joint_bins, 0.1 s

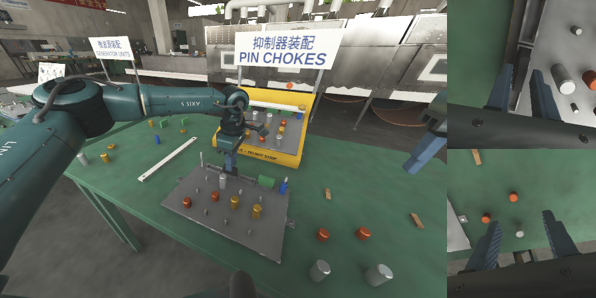R joints 141 70 -109 113 -62 111 62, 340 -330 1054, 0 0 -100, -29 -96 0, 50. L joints 106 14 -102 80 -73 85 -46, 491 22 909, 0 0 -100, -94 34 0, 22. Torso joints 280. Base. Head 6 34. Camera 117 9 1226, 82 8 -57, 10 -99 0

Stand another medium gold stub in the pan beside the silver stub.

128 128 128 128 128 128 128 116 133 134 130 130 131 133 130 52 128 128 128 128 128 128
